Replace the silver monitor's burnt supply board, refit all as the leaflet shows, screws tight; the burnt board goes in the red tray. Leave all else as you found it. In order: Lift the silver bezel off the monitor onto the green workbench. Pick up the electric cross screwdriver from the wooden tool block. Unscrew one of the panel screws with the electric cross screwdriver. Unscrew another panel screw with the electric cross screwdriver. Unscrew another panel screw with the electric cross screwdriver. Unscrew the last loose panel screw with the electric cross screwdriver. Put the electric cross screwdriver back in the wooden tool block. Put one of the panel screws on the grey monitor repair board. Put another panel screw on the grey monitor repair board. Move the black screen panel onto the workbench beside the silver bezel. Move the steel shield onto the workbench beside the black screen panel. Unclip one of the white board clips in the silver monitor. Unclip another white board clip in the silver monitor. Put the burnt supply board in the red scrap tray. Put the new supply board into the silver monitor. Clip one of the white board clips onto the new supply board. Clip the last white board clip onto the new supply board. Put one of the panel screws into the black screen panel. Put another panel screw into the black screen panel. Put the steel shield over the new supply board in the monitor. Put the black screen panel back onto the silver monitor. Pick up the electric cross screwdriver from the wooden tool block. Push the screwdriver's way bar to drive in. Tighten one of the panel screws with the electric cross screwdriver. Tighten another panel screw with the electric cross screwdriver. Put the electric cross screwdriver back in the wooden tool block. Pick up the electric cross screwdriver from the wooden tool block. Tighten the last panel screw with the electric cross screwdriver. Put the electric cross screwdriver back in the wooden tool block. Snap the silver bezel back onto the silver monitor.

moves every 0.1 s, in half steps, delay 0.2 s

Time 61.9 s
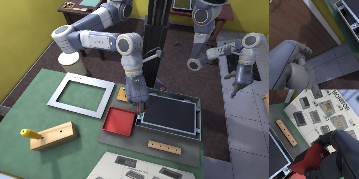C560 R508622304502600499523498403035t514520624i523571625m506571625r490543556l478542551e430592361 L627648341500600500506500600072t515512623i515394623m506456574r490460566l479461560e601660396

hold
hold
hold
hold
hold
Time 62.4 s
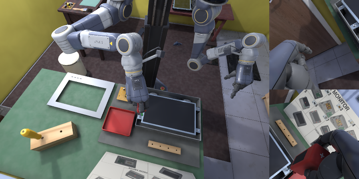C560 R508622304502600499523498403035t514520624i523571625m506571625r490543556l478542551e431592361 L627648341500600500506500600072t515512623i515394623m506456574r490460566l479461560e601660396

hold
hold
R497518503
R499492503e501484497
R506466500502498499500e507470491 Le498496501
